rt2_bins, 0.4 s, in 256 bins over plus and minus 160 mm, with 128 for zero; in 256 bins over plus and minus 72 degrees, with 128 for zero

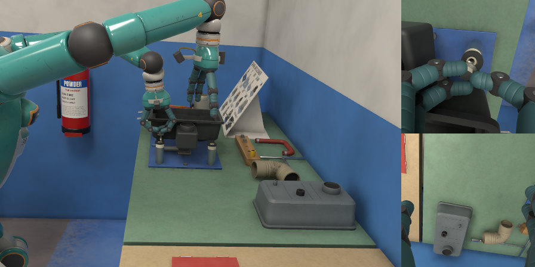R 589 -362 302, 0 0 -100, 0 100 0, 126, tips 0 -75 146, 12 74 147, -12 74 147. L 567 -44 117, 16 -2 -99, -95 26 -15, 0, tips 0 10 129, 12 -9 132, -12 -2 129. Base. Camera 215 -1330 572, 34 88 -32, 94 -34 7

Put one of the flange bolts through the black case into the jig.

0 128 128 128 128 128 128 0 128 128 128 128 128 128 128 128 128 127 128 123 128 128 128 254 128 128 128 128 128 128 128 128 128 128 128 128
